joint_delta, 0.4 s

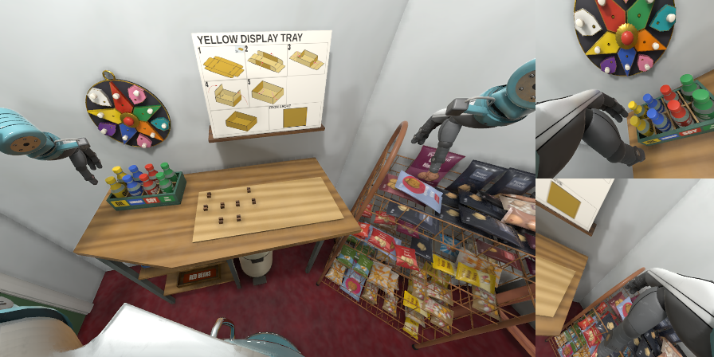R joints 74 39 -41 97 50 -99 36, 565 -254 338, 0 0 -100, 100 0 0, 96, tips 15 -12 123, 21 106 124, 4 106 125. L joints 17 113 -40 100 73 -38 63, 376 644 224, 0 0 -100, -71 -70 0, 63, tips 15 -8 125, 21 -85 126, 4 -86 125. Torso joints 384. Base. Camera 123 22 594, 69 19 -70, 26 -96 0

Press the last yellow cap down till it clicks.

done
